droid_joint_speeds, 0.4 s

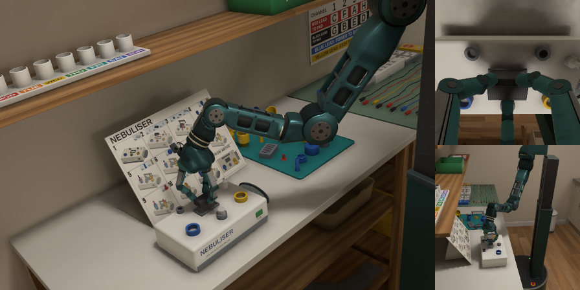R joints -59 27 85 9 -73 168, 327 446 123, -1 0 -100, -31 -95 1, 35, tips 0 -25 151, 19 11 151, -26 15 153. Torso joints 762. Base. Camera -641 886 827, 78 -41 -47, -52 -84 -13

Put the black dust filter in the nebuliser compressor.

[0.01, 0.02, -0.05, 0.02, 0.01, -0.01, 0.86, 0.000, 0.000, 0.000, 0.000, 0.000, 0.000, 0.000, 0.000, 0.000, 0.000, 0.000, 0.000, 0.000]
